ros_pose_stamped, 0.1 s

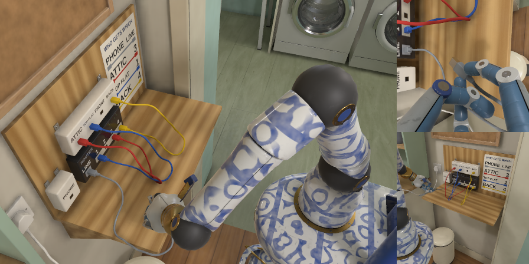R 471 175 74, 56 -46 -69, -55 42 -72, 20, tips 0 28 101, 13 3 143, -13 3 144. Base. Camera 223 568 827, 22 -65 -73, -95 -33 0
pose: {position: {x: 0.4709, y: 0.1749, z: 0.0744}, orientation: {x: -0.401, y: 0.827, z: -0.357, w: 0.164}}
gripper: {position: 0.0200}
thumb: {thumb_x: 0.0000, thumb_y: 0.0283, thumb_z: 0.1006}
index: {index_x: 0.0125, index_y: 0.0032, index_z: 0.1435}
middle: {middle_x: -0.0125, middle_y: 0.0026, middle_z: 0.1436}
base: {forward: 0.0000, left: 0.0000, turn_left: 0.000}

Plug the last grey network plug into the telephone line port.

pose: {position: {x: 0.5136, y: 0.2039, z: 0.0812}, orientation: {x: -0.494, y: 0.774, z: -0.336, w: 0.209}}
gripper: {position: 0.0050}
index: {index_x: -0.0069, index_y: 0.0016, index_z: 0.1336}
middle: {middle_x: 0.0063, middle_y: 0.0015, middle_z: 0.1337}
base: {forward: 0.0001, left: 0.0000, turn_left: 0.000}
